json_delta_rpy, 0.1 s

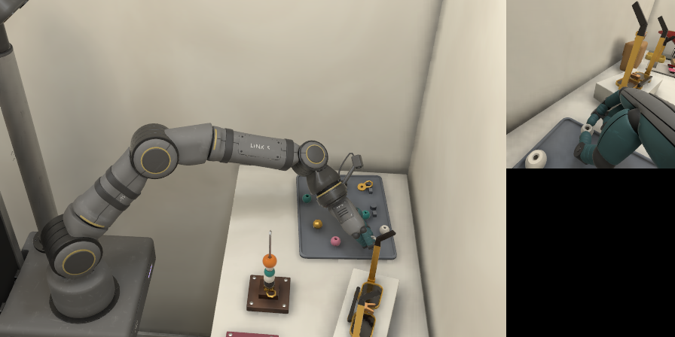R 669 67 849, 60 5 -80, 16 -99 6, 5, tips 14 26 91, 15 49 92, 6 37 53. Base. Camera 489 -868 1824, -6 76 -65, 100 7 0

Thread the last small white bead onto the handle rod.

{"arm": {"position": {"x": -14.4, "y": -9.4, "z": 14.9}, "rotation": {"roll": 0.0, "pitch": 0.0, "yaw": 1.2}, "grip": 0.00}}
